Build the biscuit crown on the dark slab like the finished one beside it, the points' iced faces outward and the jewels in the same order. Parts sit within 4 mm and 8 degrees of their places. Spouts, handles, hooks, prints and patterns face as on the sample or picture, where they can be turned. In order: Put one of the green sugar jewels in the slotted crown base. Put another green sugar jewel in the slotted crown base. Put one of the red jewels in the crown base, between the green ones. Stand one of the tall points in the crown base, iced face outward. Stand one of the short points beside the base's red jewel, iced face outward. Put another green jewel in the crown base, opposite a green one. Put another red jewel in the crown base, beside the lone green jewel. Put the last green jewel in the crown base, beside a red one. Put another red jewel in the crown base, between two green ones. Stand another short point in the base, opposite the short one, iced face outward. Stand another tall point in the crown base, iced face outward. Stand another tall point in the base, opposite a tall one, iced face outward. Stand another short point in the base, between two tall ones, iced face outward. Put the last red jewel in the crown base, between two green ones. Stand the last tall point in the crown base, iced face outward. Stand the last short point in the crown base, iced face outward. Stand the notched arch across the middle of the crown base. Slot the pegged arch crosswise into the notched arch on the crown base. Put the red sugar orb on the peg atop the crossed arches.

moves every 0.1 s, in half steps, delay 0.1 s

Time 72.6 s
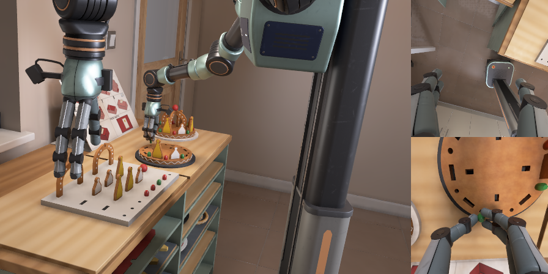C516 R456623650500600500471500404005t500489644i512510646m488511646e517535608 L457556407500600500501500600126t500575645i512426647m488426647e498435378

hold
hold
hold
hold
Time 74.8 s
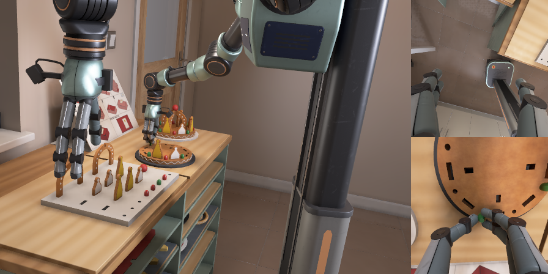C516 R456626650499600500471499404004t500490644i512510646m488511646e515535607 L457556407500600500501500600126t500575645i512426647m488426647e498435378

R502490499
R503490501
Rt500505498i500495498m500493497
hold
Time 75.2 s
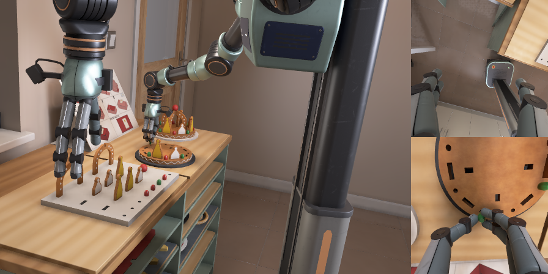C516 R456625650499600500471499404004t500489644i512510646m488511646e516535607 L457556407500600500501500600126t500575645i512426647m488426647e498435378

hold
hold
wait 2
R503498497
R503496497
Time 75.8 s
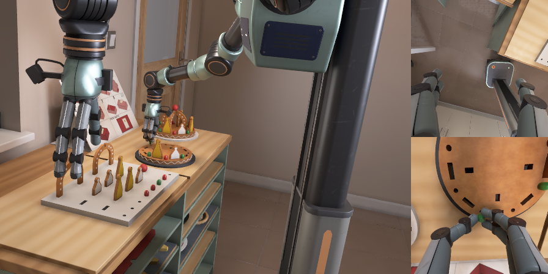C516 R456625650499600500471499404004t500489644i512510646m488511646e516535607 L457556407500600500501500600126t500575645i512426647m488426647e498435378

R503496497
hold
hold
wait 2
R501500497501500497500
